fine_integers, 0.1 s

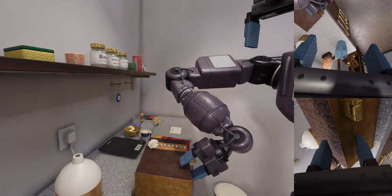R 509 -211 97, 59 -50 -64, -49 41 -77, 49. L 457 -41 470, 0 0 -100, 0 100 0, 94. Camera 829 89 390, -47 -87 -15, -88 47 1
50853,-21090,9696,-10810,23196,-10960,4933,45728,-4101,46976,5,-31415,-2,9400

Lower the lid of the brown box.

49731,-20575,10051,-10947,23419,-10705,4933,45729,-4090,46974,6,-31416,1,9400
